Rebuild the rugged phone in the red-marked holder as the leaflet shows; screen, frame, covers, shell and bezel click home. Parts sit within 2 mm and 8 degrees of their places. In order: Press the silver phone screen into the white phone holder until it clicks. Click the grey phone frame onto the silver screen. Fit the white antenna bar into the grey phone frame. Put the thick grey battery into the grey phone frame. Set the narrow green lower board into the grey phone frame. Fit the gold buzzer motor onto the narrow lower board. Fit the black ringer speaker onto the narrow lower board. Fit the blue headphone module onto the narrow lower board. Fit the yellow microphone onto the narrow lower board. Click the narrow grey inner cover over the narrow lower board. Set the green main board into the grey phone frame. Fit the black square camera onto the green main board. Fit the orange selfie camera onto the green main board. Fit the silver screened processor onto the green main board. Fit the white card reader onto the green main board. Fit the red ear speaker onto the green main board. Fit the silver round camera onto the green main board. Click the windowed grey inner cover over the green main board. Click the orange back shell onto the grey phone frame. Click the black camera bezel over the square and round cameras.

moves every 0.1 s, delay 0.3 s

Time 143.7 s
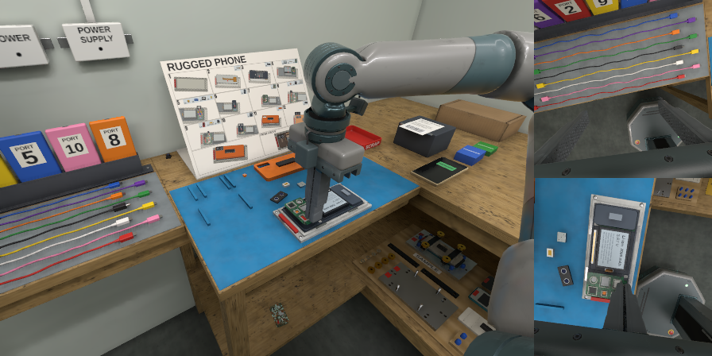C535 R528585346500600500553500415002e612518344 L391540311500600500588500547128e374482228 E472534

R500506499
R500505499
hold
hold
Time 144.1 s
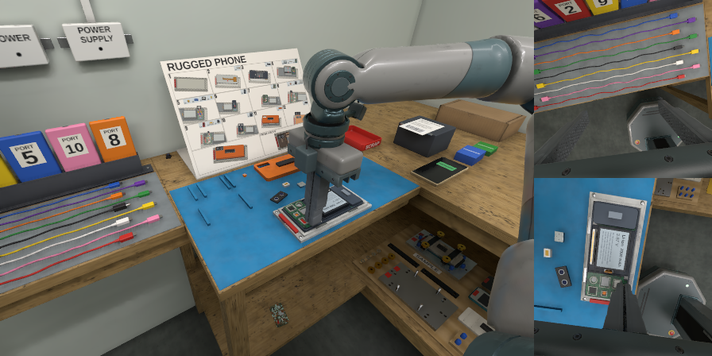C535 R528588346500600500553500415002e612519345 L391540311500600500588500547128e374482228 E472534

hold
R500500499500500500510
R500500499500500500506
R500496499
R500488499
R494482502502498498500
R482481507504494495500e470476508
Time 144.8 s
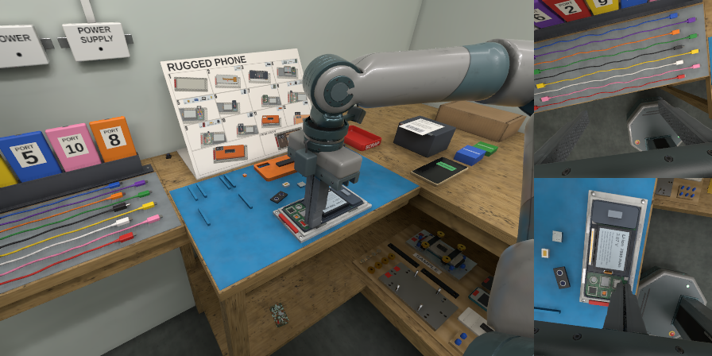C535 R528589346500600500553500415002e612519345 L391540311500600500588500547128e374482228 E472534

R465485515507489491516e443467517
R447489523509484488500e418462523
R434492529512481486500e401464523
R427495532513480486500e395470519
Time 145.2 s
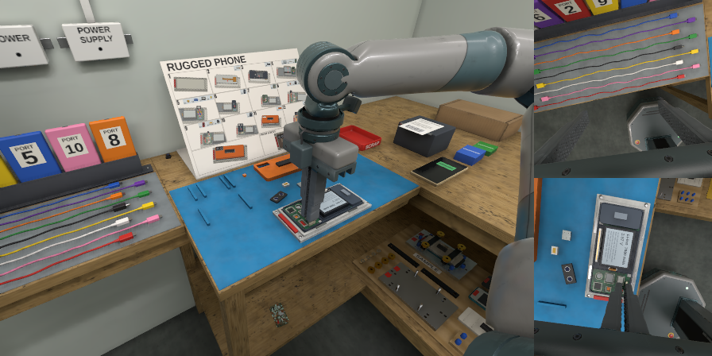C535 R526585347502600501555500416005e609517346 L391540311500600500588500547128e373482228 E472534

R425496534514480487500e395478513
R425497535515480488500e399485507
R425497537516480489500e404491502
R424498539517479489500e409496497
